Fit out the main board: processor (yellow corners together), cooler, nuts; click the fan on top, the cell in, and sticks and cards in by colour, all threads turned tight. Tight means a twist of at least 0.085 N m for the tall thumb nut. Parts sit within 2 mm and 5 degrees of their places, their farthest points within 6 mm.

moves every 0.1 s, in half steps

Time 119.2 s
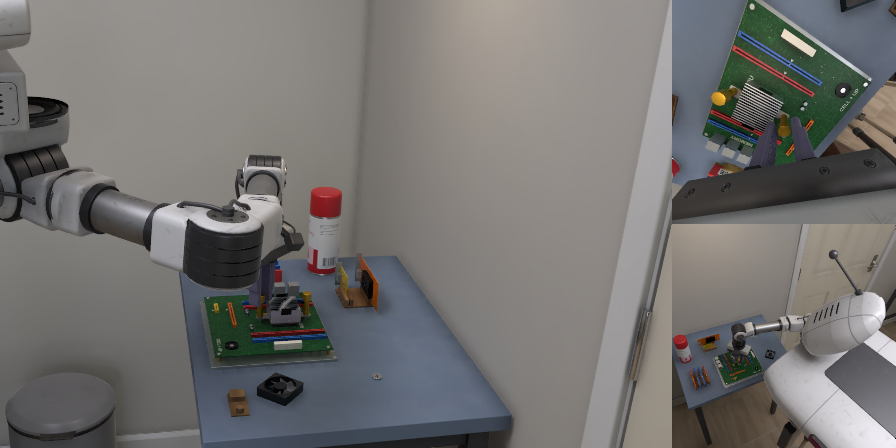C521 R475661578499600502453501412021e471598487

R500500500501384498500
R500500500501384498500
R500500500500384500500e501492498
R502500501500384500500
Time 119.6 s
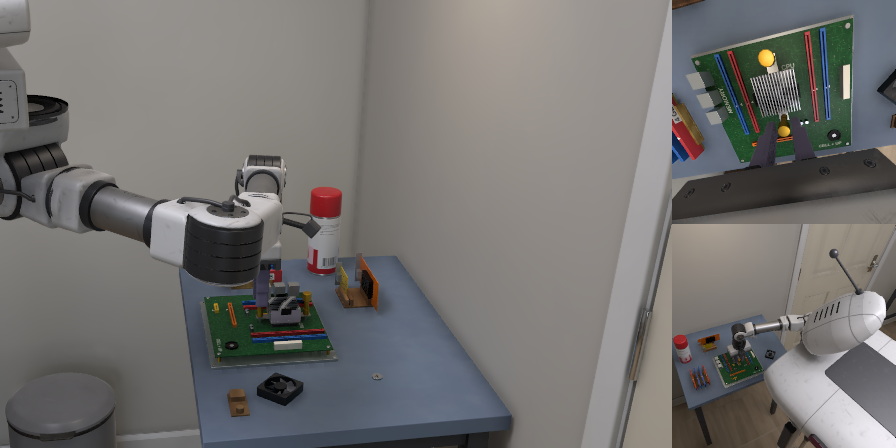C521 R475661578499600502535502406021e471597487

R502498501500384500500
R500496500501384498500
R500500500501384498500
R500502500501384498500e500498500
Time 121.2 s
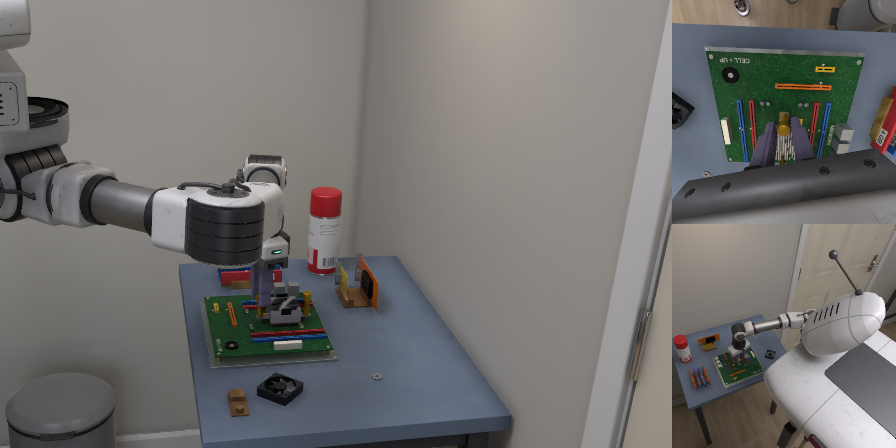C521 R475661578499600502444498583021e471591487

R500500500501384498500e498500499
R500500500501388498500
R500500500498408499500
R500498500498434499496
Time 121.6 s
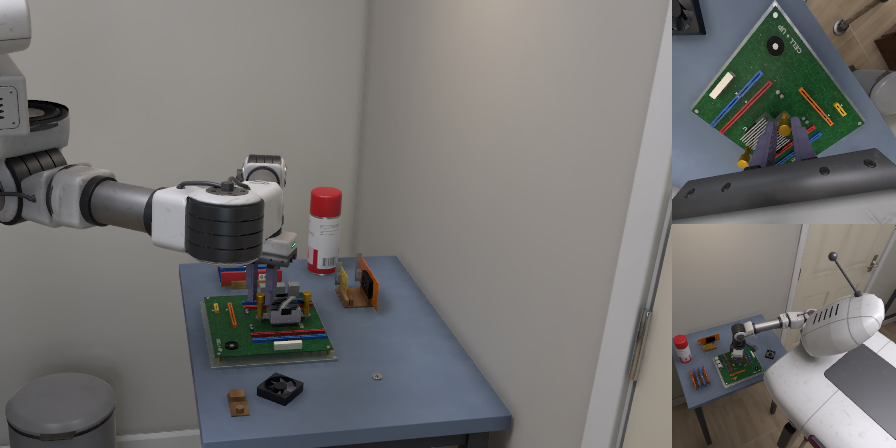C521 R475661578500600502404499530021e471591487

R500500500500464500500
hold
R500500500500498500496
hold
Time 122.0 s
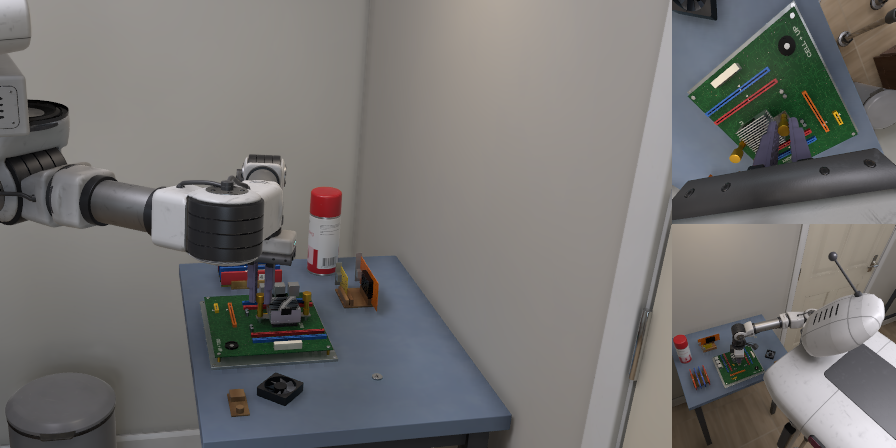C521 R475661578499600502401499514015e471591488

R503500500500500500496
hold
R503500500500500500496
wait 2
R503500500500524500500
R503500500500552500500
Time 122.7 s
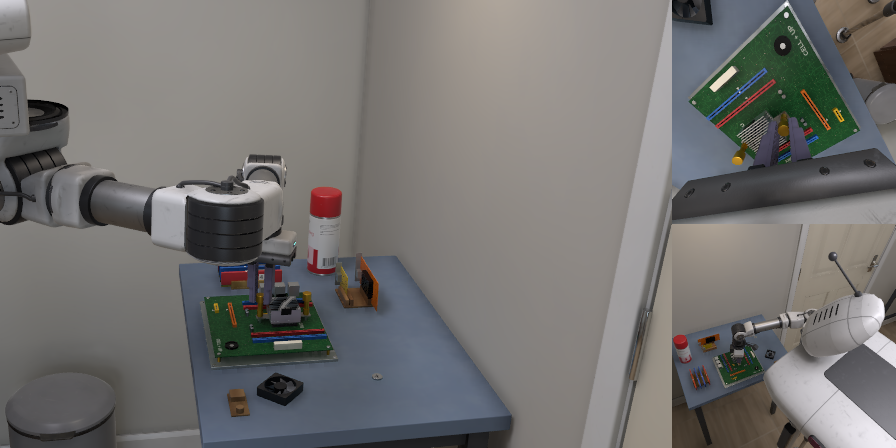C521 R475661578499600502402499519015e471591487

R503500500500582500500
R503500500500604500500
R503500500500616500500
R500500500500618500500
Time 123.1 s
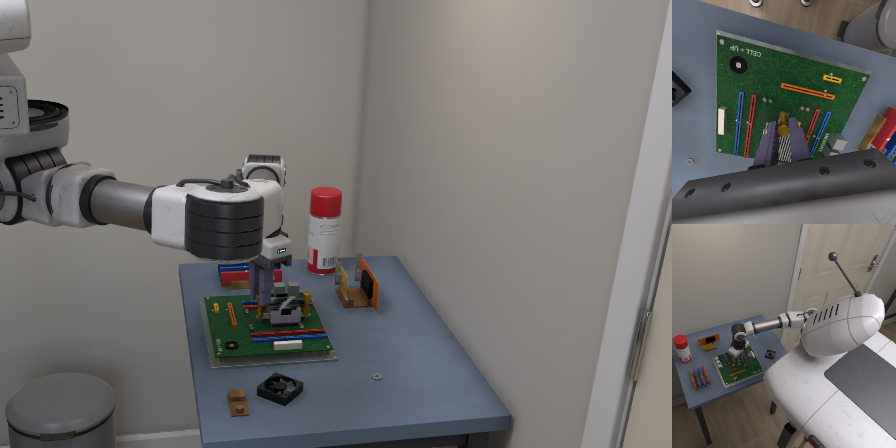C521 R475661578500600502436498577015e471590488

R500500500500618500500e500506497
R500500500500616500500
R502500501502616501500
R502500501502616501500
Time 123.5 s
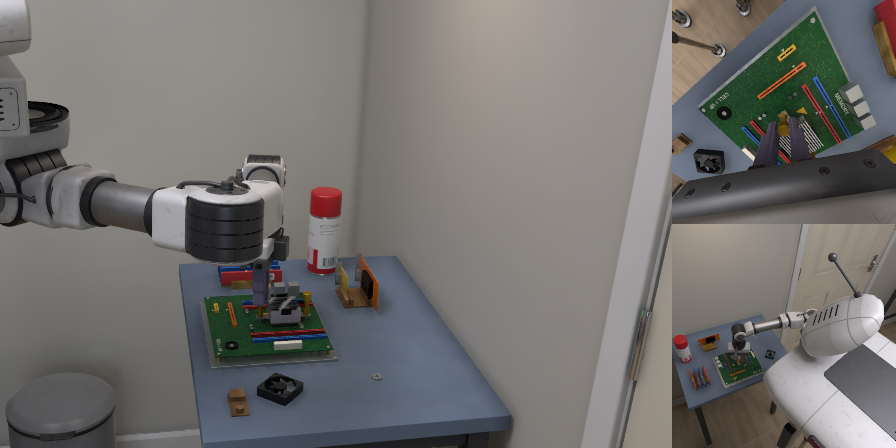C521 R475661578500600502527498596015e471591488

R502500501502616501500
R502500501500616500500e501506498
R502500501500616500500
R502500501502616501500
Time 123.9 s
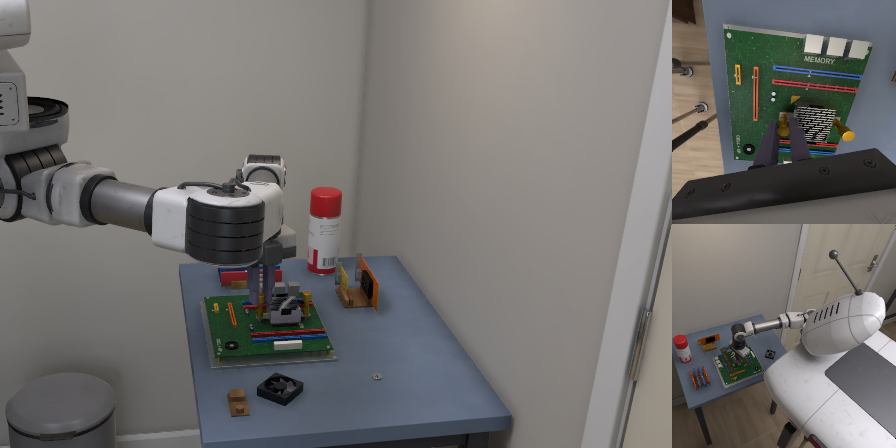C521 R475661578500600502590500544015e471591488

R502500501502616501500
R502500501500616500500
R502500501500616500500
R502500501500616500500
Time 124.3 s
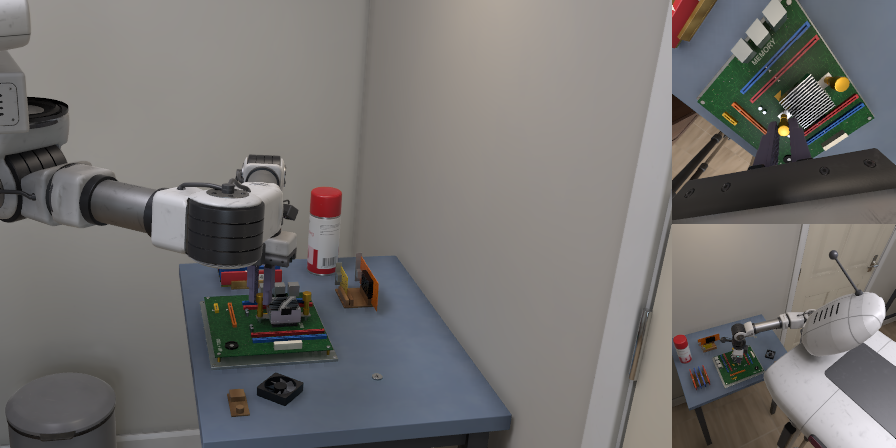C521 R475661578500600502593501462015e471592487

R502500501500616500500
R502500501500616500500
R502500501500616500500
R502500501502616501500e498510496
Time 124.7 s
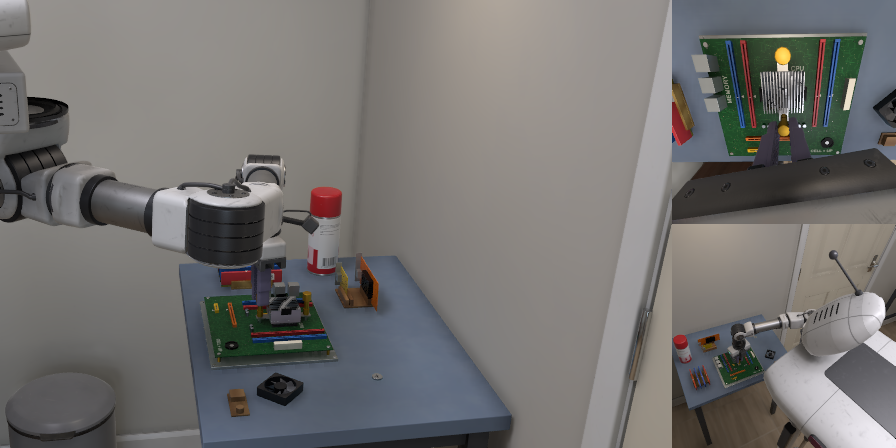C521 R475661578500600502533502406015e471592488

R502500501502616501500
R502500501500616500500
R502500501500616500500
R502500501500618500500e499508494
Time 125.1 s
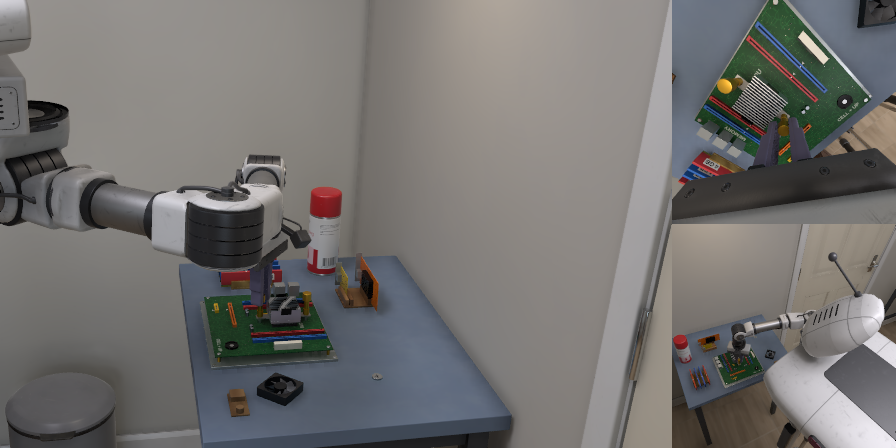C521 R475661578500600502451501413015e471593487

R503500500500618500500
R503500500500612500500
R502500501500592500500
R502500501500568500500
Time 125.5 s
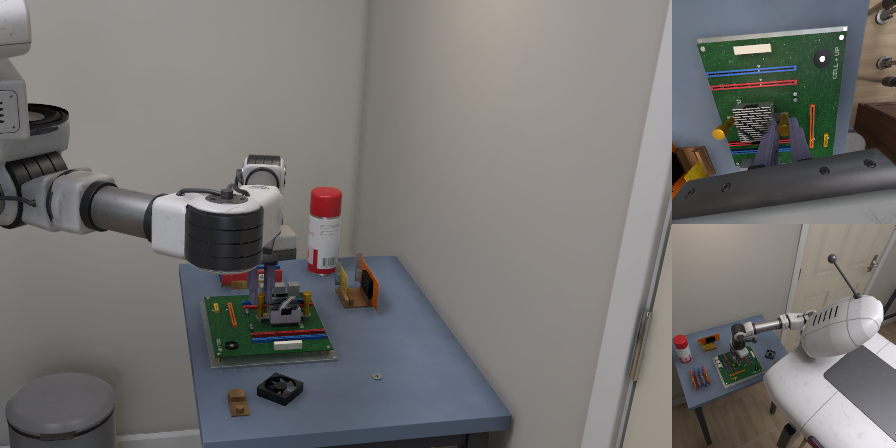C521 R475661578500600502407500462015e471593487

R502500501500536500500
R501500498500512500510
R501500498500502500506
hold
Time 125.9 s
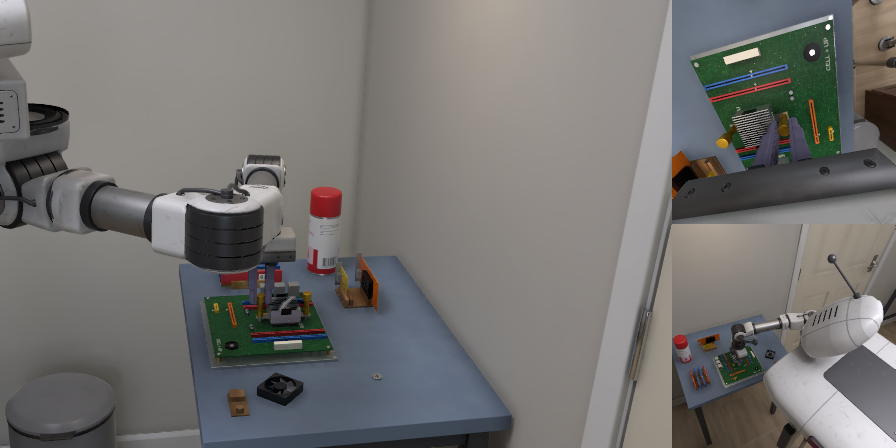C521 R475661578500600502402500478015e471593487

hold
hold
hold
hold
hold
